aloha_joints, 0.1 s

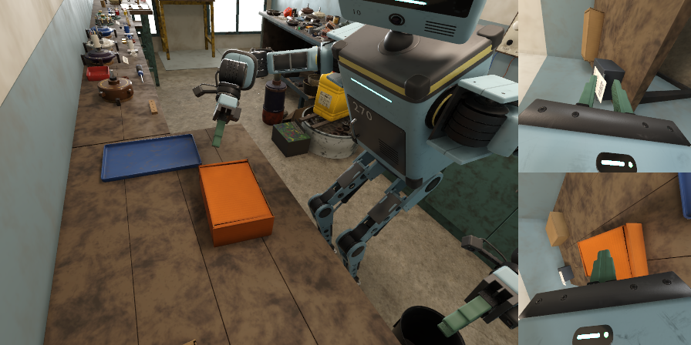R joints 105 35 -69 98 73 -57 75, 624 -57 149, 44 58 -69, -8 -74 -67, 0. L joints 119 123 -111 129 11 -8 -23, 402 533 113, 94 -1 -35, -35 1 -94, 28. Torso joints 360. Base. Camera 800 556 574, -36 -68 -64, -91 41 7
[2.080, 2.144, -1.935, 2.249, 0.193, -0.134, -0.395, 0.25, 1.835, 0.608, -1.202, 1.706, 1.279, -1.002, 1.310, 0.00, 0.360, 0.000, 0.000, 0.000]

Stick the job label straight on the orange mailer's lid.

[2.080, 2.108, -1.952, 2.079, 0.184, 0.011, -0.388, 0.25, 1.835, 0.609, -1.203, 1.707, 1.277, -1.003, 1.311, 0.00, 0.360, 0.000, 0.000, 0.000]
